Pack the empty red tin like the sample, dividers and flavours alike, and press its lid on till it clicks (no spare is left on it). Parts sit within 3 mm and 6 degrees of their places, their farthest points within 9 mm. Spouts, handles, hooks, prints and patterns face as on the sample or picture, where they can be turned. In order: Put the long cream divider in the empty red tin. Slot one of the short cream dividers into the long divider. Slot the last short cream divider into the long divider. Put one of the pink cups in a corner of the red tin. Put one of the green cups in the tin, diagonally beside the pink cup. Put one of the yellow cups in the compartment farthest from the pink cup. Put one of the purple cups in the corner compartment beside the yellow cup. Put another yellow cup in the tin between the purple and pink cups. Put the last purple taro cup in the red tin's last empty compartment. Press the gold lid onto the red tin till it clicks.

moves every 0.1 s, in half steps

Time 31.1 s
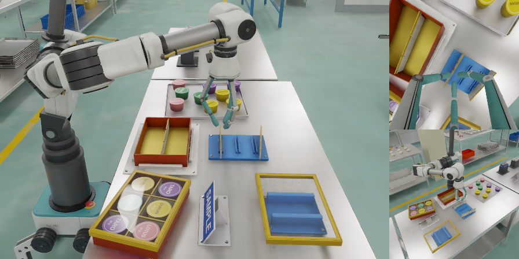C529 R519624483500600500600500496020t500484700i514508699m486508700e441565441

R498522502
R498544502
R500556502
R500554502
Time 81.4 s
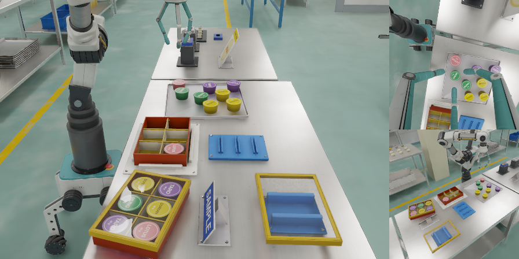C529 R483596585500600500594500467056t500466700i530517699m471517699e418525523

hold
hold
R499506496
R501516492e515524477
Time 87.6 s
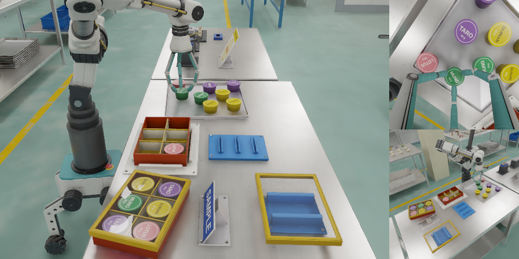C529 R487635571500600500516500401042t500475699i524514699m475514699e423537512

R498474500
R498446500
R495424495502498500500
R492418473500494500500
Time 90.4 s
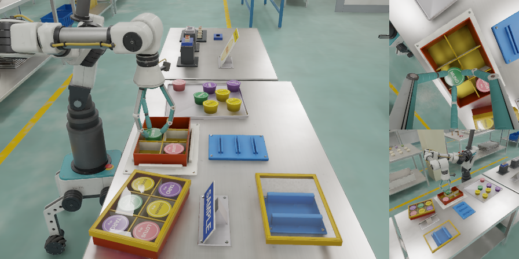C529 R468631485500600500547500412042t500475699i524514699m475515699e379565495

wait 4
R497502505
R495504505
R493508505
R495508505i486492496m514492496
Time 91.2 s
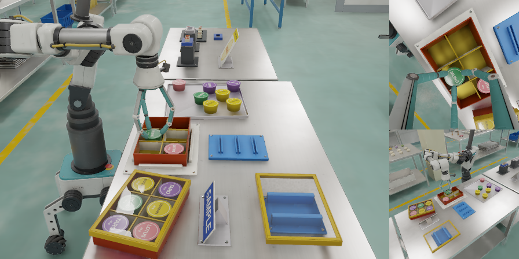C529 R468632486500600500547500412042t500475699i524514699m475515699e378565495

Rt500506498i490494497m510494497
Rt500499500i497499499m503498499
Rt500494501i502502500m498501500
Rt500494501i503502500m497502500
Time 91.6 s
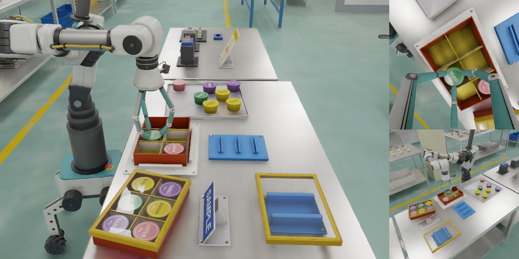C529 R468633486500600500547500412044t500471699i524514699m475514699e378565495

Rt500495501
hold
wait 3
R496488503
R499474504t500498499i503502500m498501500
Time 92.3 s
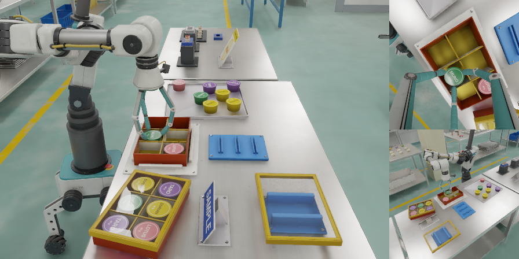C529 R468632486500600500547500412050t500468700i527515699m473516699e378565495

R504454510500502500500
R511440520500506500500t500498500m498501500
R529446542500512500500
R545460564500520500500
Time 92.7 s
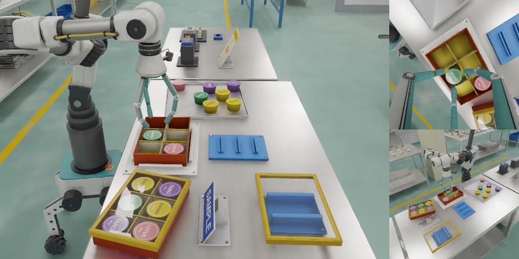C529 R471624490500600500543500410056t500466700i530517699m471517699e381563495

R563480585500528500500
R573490597500534500500
R578496605500536498500
R581496608500538498500
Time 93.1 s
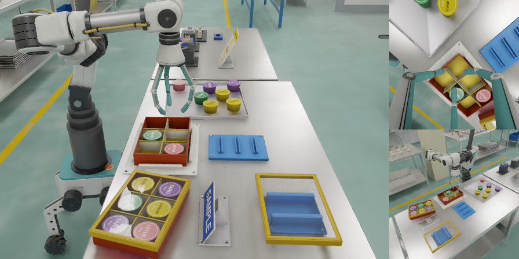C529 R482622503499600500527500404056t500466700i530517699m471517699e393561494

R581498608502538498500
R581496608502538498500
R580496606502538498500
R578496607502536498500e593438548
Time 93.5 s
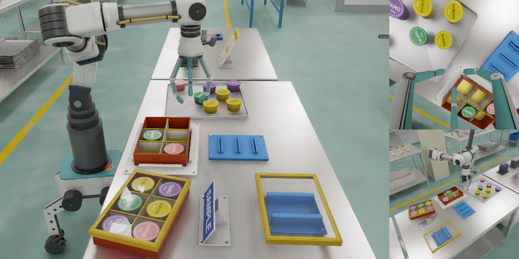C529 R496622521500600499505500400056t500466700i530517699m471517699e410556497

R575500601502534498500
R570502594502530498500
R560508579502522498500
R547516563
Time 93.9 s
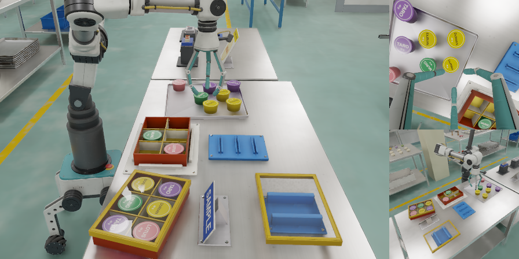C529 R510623539499600500486500401056t500466700i530517699m471517699e425545507

R529520540
R513520520
R501514506
hold
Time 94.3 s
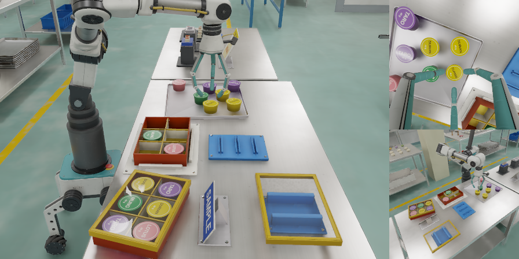C529 R513627542500600500485500401056t500466700i530517699m471517699e429544509

hold
hold
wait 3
R498504500
R498514500498502500500
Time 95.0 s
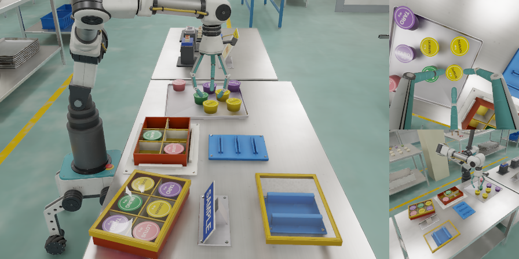C529 R513627542500600500485500401056t500466700i530517699m471517699e429544509

R496528501
R496538501
R496536501
R498528500
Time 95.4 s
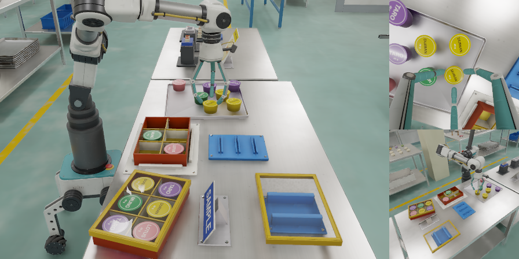C529 R513633542500600500484500401056t500466700i530517699m471517699e430546508

hold
R498504502
hold
hold
Rt500505500i496498500m504498500
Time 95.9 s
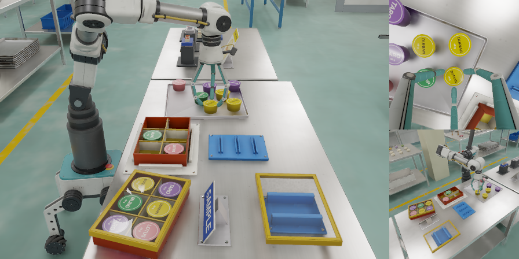C529 R513635542500600500484500401056t500466700i530517699m471517699e431547508

hold
Rt500505500i496498500m504498500
Rt500501500i496498500m504498500
Ri501500500m504498500
Rm504498500
Rm504497500
Rt500503500i498499500m501499500
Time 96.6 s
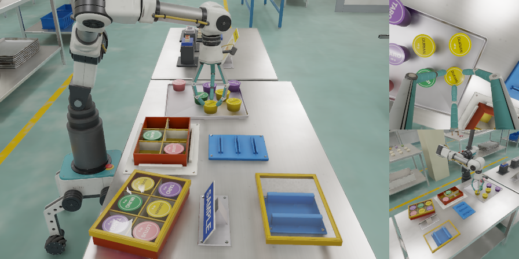C529 R513635542500600500484500401047t500470700i527516699m477514699e431546508

Rt500507498i492495498m506496498
Rt500511497i486492497m511493497
Rt500510497i486492496m513492496
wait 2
R498488502
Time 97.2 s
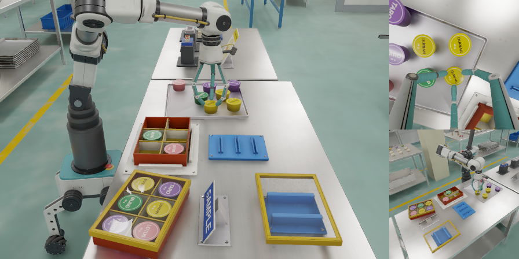C529 R513635542500600499484499401042t500474699i525514699m477513699e431546508

R498474502
R498448502500496500500
R494428499500490500500
R480420487500480500500
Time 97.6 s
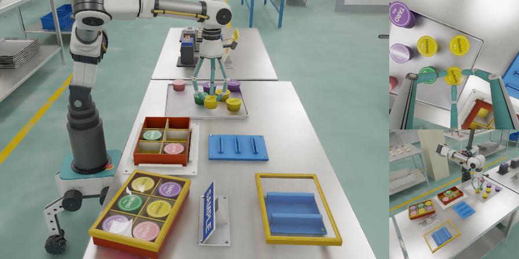C529 R513629542500600499486499401042t500474699i525514699m477513699e430545509

R461426472500470500500
R437444448500462500500
R415466429500458500500
R403484415500454500500
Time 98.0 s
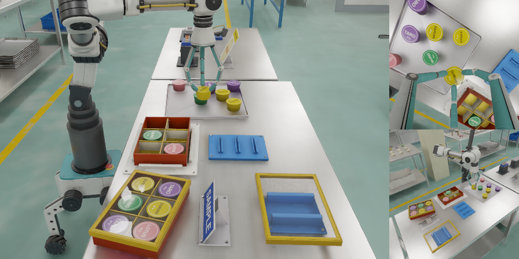C529 R504618534500600500506500400042t500474699i525514699m477513699e419549503

R398494411500452502500e405576441
R396496412498452502500e393540467
R397496414498452502500e385512489
R395494416498454500500e386510496
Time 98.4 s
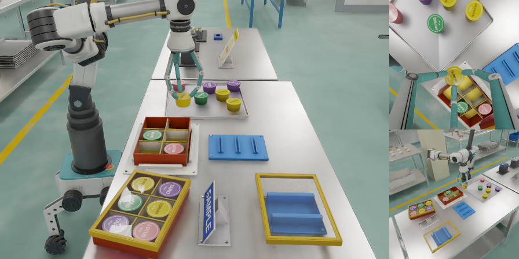C529 R489618521501600501530500405042t500474699i525514699m477513699e401558495

R402496419498456502500
R413504427498462502500
R429516439498470502500
R453538461498480502500
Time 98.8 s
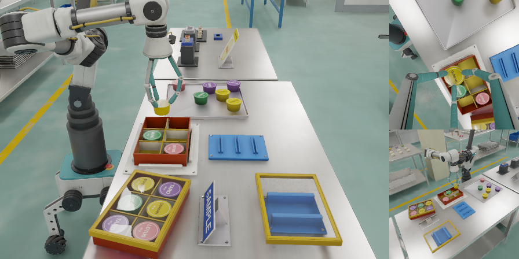C529 R472619506501600500555500416042t500474699i525514699m477513699e383561495

R472554478
R489556494
R496544499
R496530503500500500500
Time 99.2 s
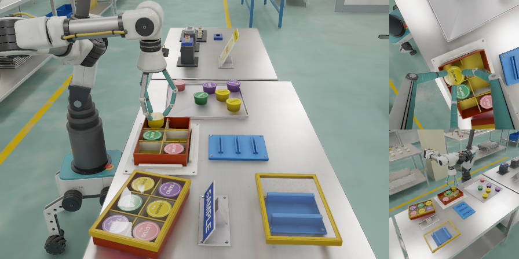C529 R468628503500600500558500419042t500474699i525514699m477513699e380564495

R498520502
R498510502
hold
hold
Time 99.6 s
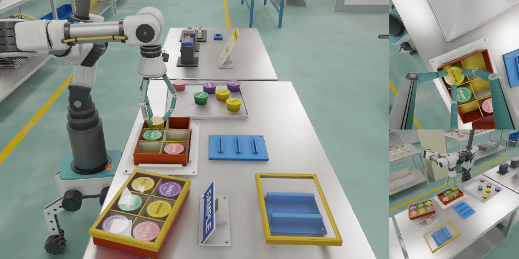C529 R468631503500600500558500419042t500474699i525514699m477513699e379564495

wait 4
R498502502
R498506500
R496510501
R496508501
